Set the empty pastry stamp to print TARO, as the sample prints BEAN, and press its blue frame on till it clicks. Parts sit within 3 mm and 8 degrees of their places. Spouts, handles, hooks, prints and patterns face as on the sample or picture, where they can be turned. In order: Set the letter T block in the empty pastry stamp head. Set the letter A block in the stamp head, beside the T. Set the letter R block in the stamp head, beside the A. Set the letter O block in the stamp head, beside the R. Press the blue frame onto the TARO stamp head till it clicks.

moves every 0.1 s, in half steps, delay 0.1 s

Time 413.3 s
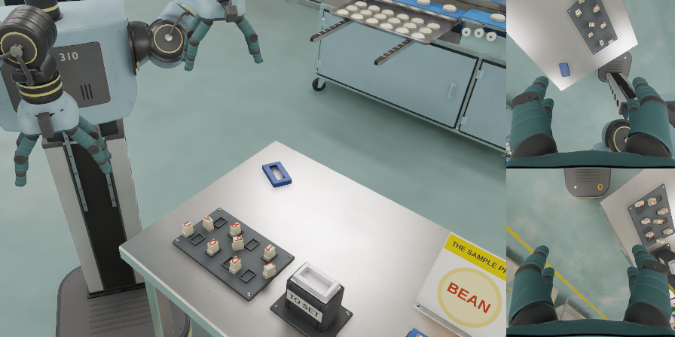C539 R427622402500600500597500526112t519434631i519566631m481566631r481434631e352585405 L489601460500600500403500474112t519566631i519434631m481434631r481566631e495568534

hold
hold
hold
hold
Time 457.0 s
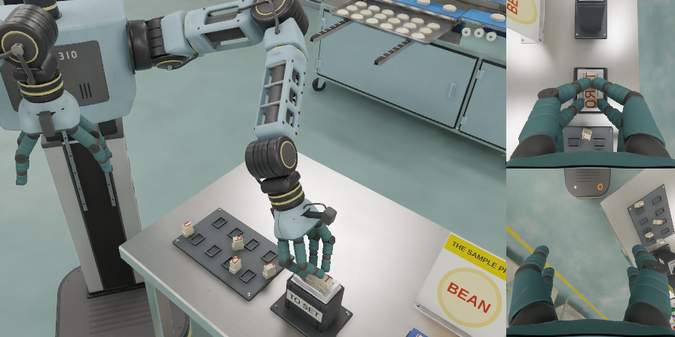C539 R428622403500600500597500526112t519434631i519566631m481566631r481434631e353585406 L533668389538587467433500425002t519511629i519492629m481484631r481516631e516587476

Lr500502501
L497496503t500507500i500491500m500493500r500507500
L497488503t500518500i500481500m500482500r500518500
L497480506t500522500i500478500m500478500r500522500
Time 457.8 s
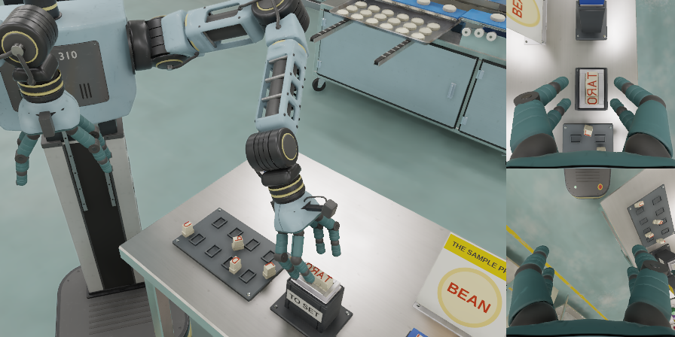C539 R428622403500600500597500526112t519434631i519566631m481566631r481434631e353585406 L533664390537587467433501426063t519541631i519461631m481460631r481539631e517586479

L488492618517514506500
L486498639519516509500e533574632
L483502634519516509500e529614627
L480504612518514511500e517672608
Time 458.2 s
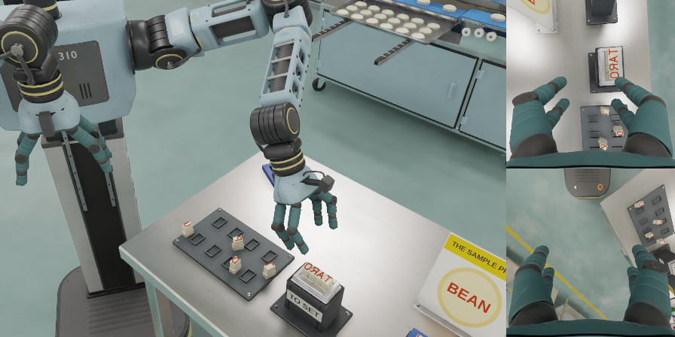C539 R428622403500600500597500526112t519434631i519566631m481566631r481434631e353585406 L532661407532590471428504431066t519541631i519459631m481459631r481541631e521591497

L477504594517514509500e498710572
L476504589517514509500e477700556
L480506618518516511500e452676560
L484506652521518511500e436630585
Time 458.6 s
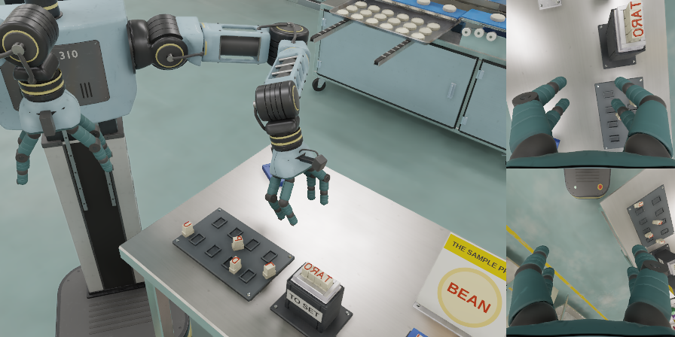C539 R428622403500600500597500526112t519434631i519566631m481566631r481434631e353585406 L529662424525594476422505438066t519541631i519459631m481459631r481541631e523622512

L485514681523520514500e425586611
L485524692526520514500e415558620
L485546692525522515500e396550621
L484568685525522515500
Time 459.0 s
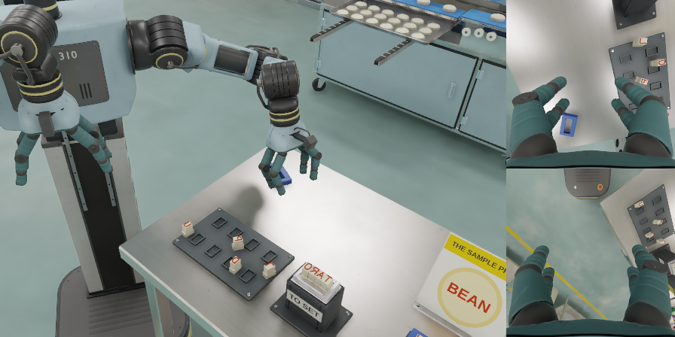C539 R428622403500600500597500526112t519434631i519566631m481566631r481434631e353585406 L526664449515597484415504448066t519541631i519459631m481459631r481541631e511642528

L483586675523522517500
L484592658522520515500
L485592630518516511500
L488588600514512509500
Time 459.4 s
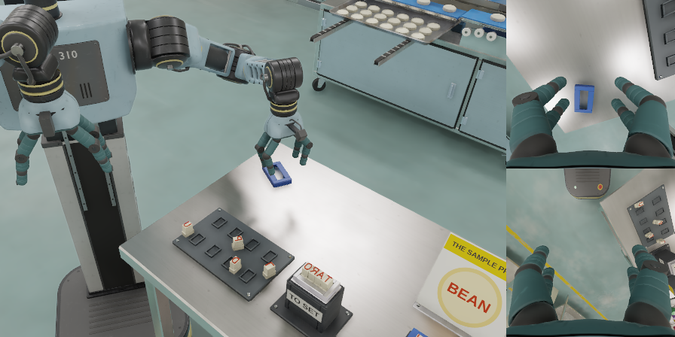C539 R428622403500600500597500526112t519434631i519566631m481566631r481434631e353585406 L524675474506600492409502458066t519541631i519459631m481459631r481541631e490648546

L491568565
L494546538506504503500
L496522520
hold
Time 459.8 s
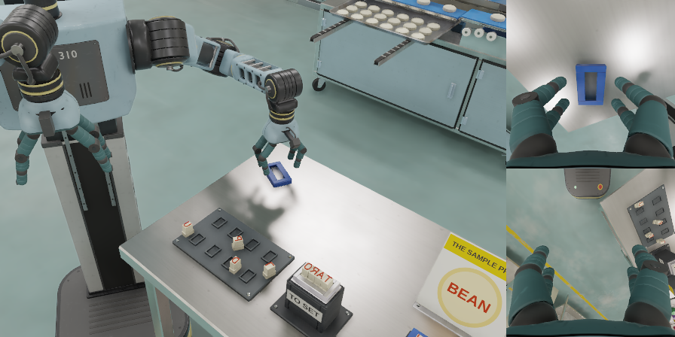C539 R428622403500600500597500526112t519434631i519566631m481566631r481434631e353585406 L522689490500600499406500465066t519541631i519459631m481459631r481541631e479647553

hold
hold
hold
L497508500
